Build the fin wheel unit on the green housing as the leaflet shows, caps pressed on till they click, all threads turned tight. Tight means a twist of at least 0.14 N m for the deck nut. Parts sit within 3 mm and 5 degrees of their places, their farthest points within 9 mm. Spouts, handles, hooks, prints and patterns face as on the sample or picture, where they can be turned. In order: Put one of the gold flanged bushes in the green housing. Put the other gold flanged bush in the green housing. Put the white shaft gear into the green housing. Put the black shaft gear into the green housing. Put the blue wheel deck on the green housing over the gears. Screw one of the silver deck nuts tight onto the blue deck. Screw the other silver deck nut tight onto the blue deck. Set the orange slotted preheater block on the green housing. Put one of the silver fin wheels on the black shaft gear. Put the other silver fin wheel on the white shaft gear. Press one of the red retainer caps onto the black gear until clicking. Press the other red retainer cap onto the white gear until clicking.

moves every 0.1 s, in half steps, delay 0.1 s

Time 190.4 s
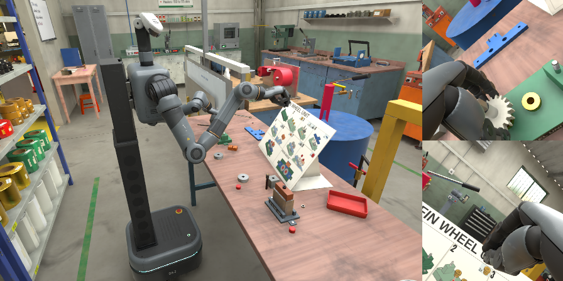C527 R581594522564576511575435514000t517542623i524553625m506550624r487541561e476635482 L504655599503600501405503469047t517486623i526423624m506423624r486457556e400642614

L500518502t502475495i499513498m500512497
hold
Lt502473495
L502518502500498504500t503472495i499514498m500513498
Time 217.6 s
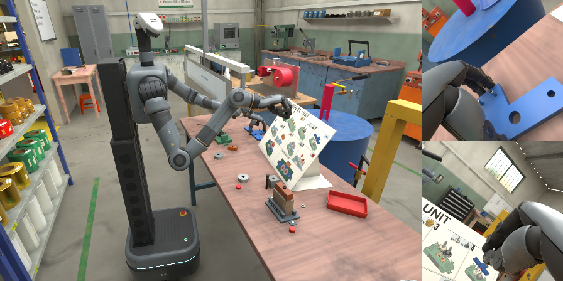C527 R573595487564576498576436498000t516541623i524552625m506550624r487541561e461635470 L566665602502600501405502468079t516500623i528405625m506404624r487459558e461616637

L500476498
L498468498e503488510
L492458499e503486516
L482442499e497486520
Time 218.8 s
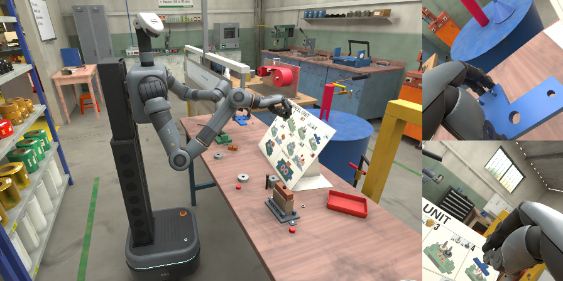C527 R573594487564576498576436498000t516541623i524552625m506550624r487541561e462635470 L537638598504600501405504468079t516500623i528404625m506404624r487458557e449614650

L403496487e449506519
L409504488e449504519
L423510489e453504513
L446516492e466504506
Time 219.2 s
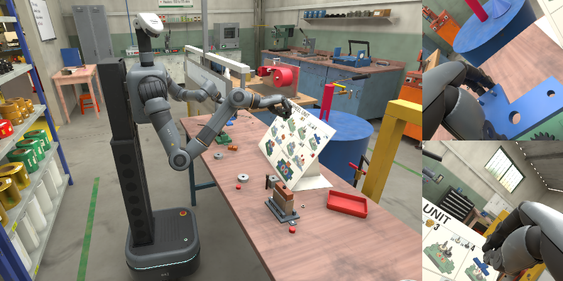C527 R573594487564576498576436498000t516541623i524552625m506550624r487541561e462635470 L517638596504600501405504468079t516500623i528404625m506404624r487458557e437616655

L470518496e480502503
hold
L498502498500500502500
hold
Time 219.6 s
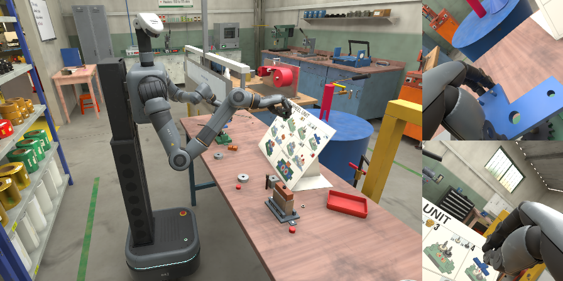C527 R573594487564576498576436498000t516541623i524552625m506550624r487541561e462635470 L511641595503600501405504468079t516500623i528404625m506404624r487458557e431616656

hold
L498498500
hold
Lt505456494i498522501m500523497r500499499
L498498500
hold
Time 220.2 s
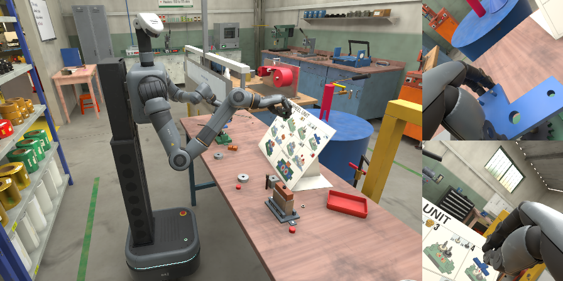C527 R573594487564576498576436498000t516541623i524552625m506550624r487541561e462635470 L511641595503600501405503468079t516500624i528405625m506404624r486457556e432616656

hold
L500502500
L502506498
L502508498
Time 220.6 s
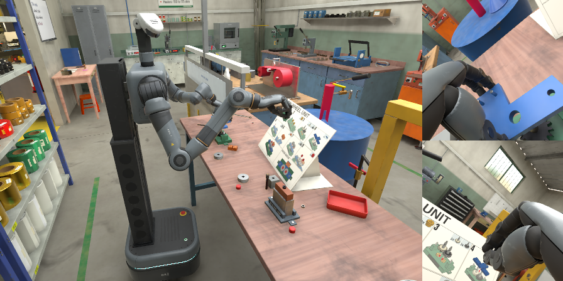C527 R573594487564576498576436498000t516541623i524552625m506550624r487541561e462635470 L511641595503600501405503468079t517500624i528404625m506404624r486457556e431616656

L500508498
L500510500
L500512500
L500514500
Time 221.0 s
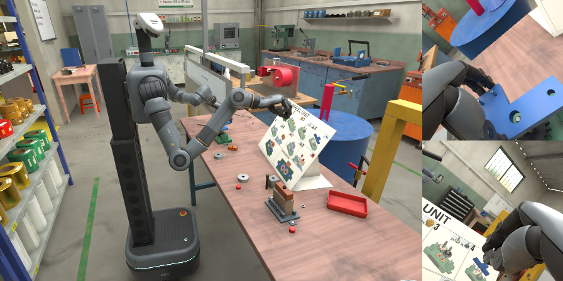C527 R573594487564576498576436498000t516541623i524552625m506550624r487541561e462635470 L512644594503600501405503468079t517500624i528404625m506404624r486457556e431617655

L498514500
L498508500
hold
hold
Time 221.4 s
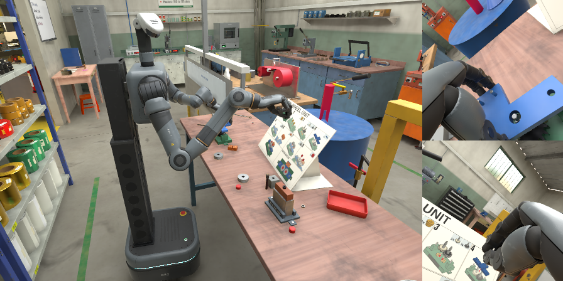C527 R573594487564576498576436498000t516541623i524552625m506550624r487541561e462635470 L511646594503600501405503468079t517500624i528404625m506404624r486457556e430617655

L500504500
L500508500500500502500
L500512500
L500510500
L498506500t503457494m500523498
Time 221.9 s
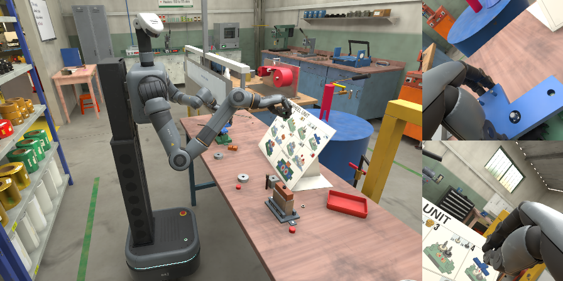C527 R573594487564576498576436498000t516541623i524552625m506550624r487541561e462635470 L511648595502600501405502468079t517500624i528404625m506404624r486457556e430618655

hold
hold
hold
L500504502
L500512502
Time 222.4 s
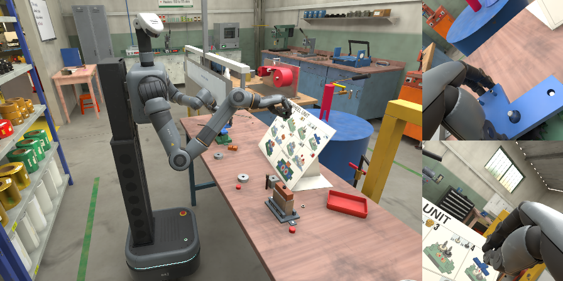C527 R573594487564576498576436498000t516541623i524552625m506550624r487541561e462635470 L511649594502600501405502468079t517500624i528404625m506404625r486457556e429618655

L500516500
L500516500
L498514500
L498516500
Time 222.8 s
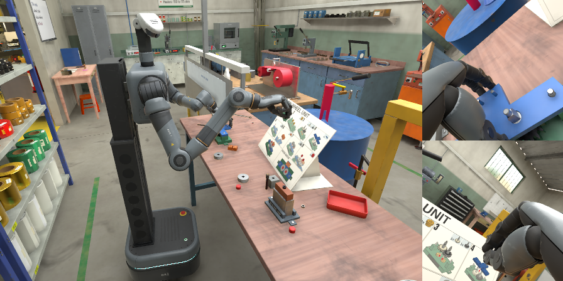C527 R573594487564576498576436498000t516541623i524552625m506550624r487541561e462635470 L512652595502600501405502468079t517500623i528404625m506404625r486457556e428618655

L500510500
hold
hold
hold
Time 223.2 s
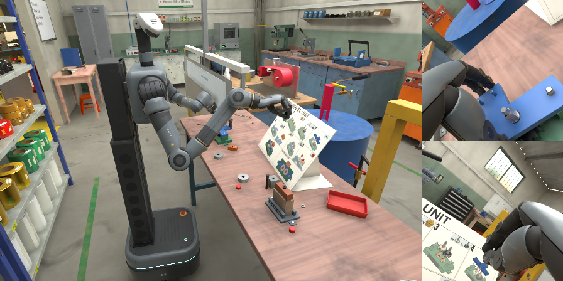C527 R573594487564576498576435498000t516541623i524552625m506550624r487541561e462635470 L512653594502600501405503468079t517500623i528404625m506404625r486457556e428619654

L498510502t501478500i499511501m500512500
Lt500499500i500500501m500501500
Lt500501500i500499500m500499500
Lt500501500i500499500m500499500
Lt500501500i500499500m500498500
Lt500502500i500498500m500498500
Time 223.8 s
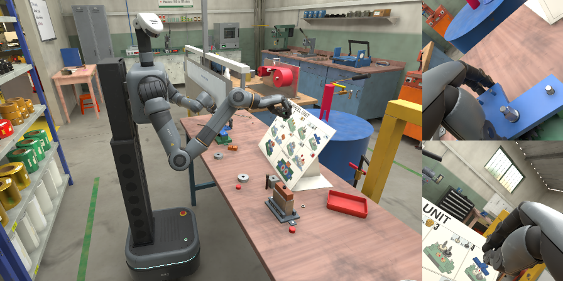C527 R573594487564576498576436498000t516541623i524552625m506550624r487541561e462635470 L511654595502600501405502468084t517502623i528402625m506402624r486457556e428619654

L500500500t500509499i501493499m500493500r500501504
Lt500507500m500495500r500503506
Lt500504500i500498500m500498500r500503507
Lt500499501i500502501m500501500r500501506
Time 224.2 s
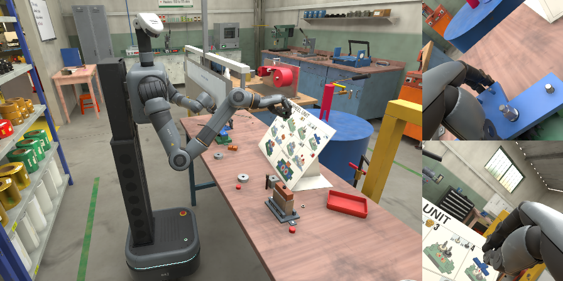C527 R573594487564576498576436498000t516541623i524552625m506550624r487541561e462635470 L511655595502600501405502468096t516510623i529395624m506396625r487459559e427619654

L500492500i500503501r500500504
L500478500r500500503
L500462500e512488507
L500450500r500500501
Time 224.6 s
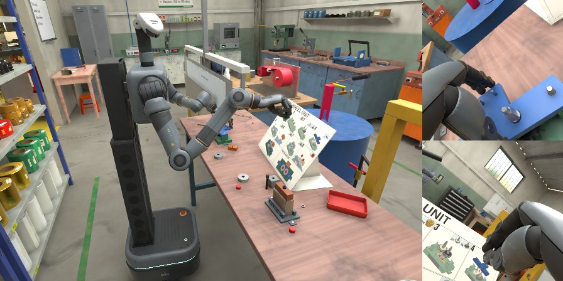C527 R573594487564576498576436498000t516541623i524552625m506550624r487541561e462635470 L511652595502600501405502468094t516509623i529398625m506397625r487460566e428619655

L500448500
L500458498
L500474500
hold
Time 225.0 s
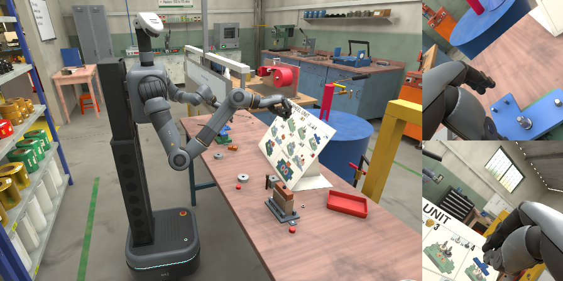C527 R573594487564576498576436498000t516541623i524552625m506550624r487541561e461635470 L511642595502600501405502468094t517509623i529399625m506397625r487460567e431617655

L500498500
hold
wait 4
L502500500
hold
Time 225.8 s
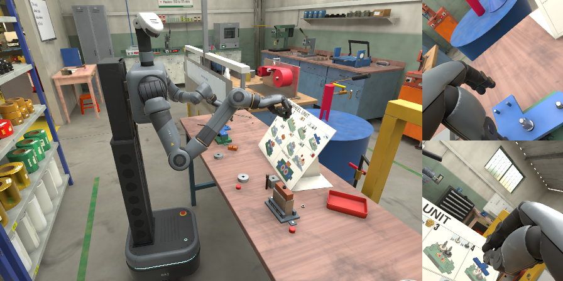C527 R573594487564576498576436498000t516541623i524552625m506550624r487541561e461635470 L511641595502600501405502468094t517509623i529399625m506397625r487460567e432617655

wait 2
Lm500501500
Lt500501500i500498500m500515499
Lt500503499i500497499m500539487
Lt500503499i500496499m500552465
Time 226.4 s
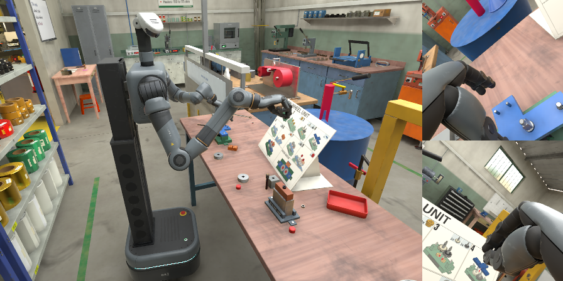C527 R573594487564576498576436498000t516541623i524552625m506550624r487541561e461635470 L512641595502600501405502468093t516509623i529398625m506401624r487460567e432617655

Lt500503499m500540455
Lm500519466
Lt501501500m500505484
Lm500501495
